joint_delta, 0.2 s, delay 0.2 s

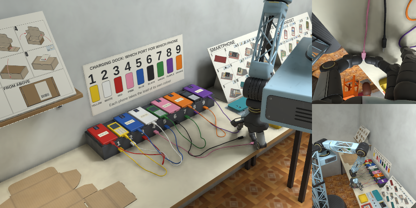R joints 63 78 16 127 34 -39 -41, 326 -291 6, 1 -17 -99, 65 -75 13, 5, tips 0 -16 158, 30 107 170, 0 12 160, -30 105 172. Torso joints 794. Base. Camera 17 808 822, 52 -71 -48, -83 -55 -8

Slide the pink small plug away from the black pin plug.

R497500498498505504498515t500493501i500517487m500509500r500518487 B500500500
